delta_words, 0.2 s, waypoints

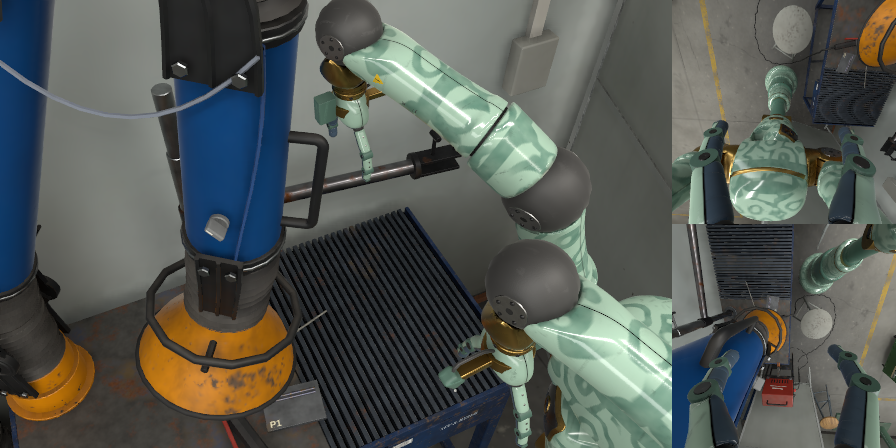R 13 531 579, 1 100 7, 48 5 -88, 71, tips 0 -42 97, 0 40 98. L 143 564 282, 0 100 0, -41 0 91, 83, tips 0 50 96, 0 -49 97. Camera 2270, 0 75 66, 100 1 0

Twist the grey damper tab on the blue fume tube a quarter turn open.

R left 16 down 15 near 21 tipaway 9 ccw 12 tipright 6 close 15t500509499i500490499 L down 1 near 2 tipaway 0
